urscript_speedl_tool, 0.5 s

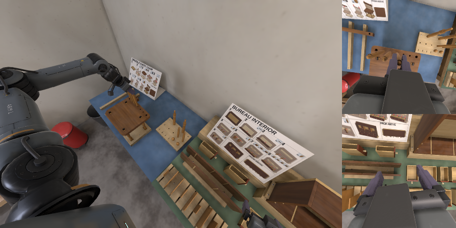R 352 611 -75, 45 80 39, 81 -18 -56, 94. L -269 602 575, 27 93 26, 70 0 -72, 14. Base. Head 46 57. Camera 996, 0 84 54, 100 0 0

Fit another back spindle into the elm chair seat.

speedl(in_tool([0.000, 0.000, 0.000, 0.00, 0.00, 0.00]), a=5) # right
rq_move(0) # right
speedl(in_tool([-0.008, 0.001, 0.022, 0.00, 0.00, 0.00]), a=5) # left
rq_move(255) # left
set_base([0.000, 0.000, 0.000])
set_head([0.00, 0.00])
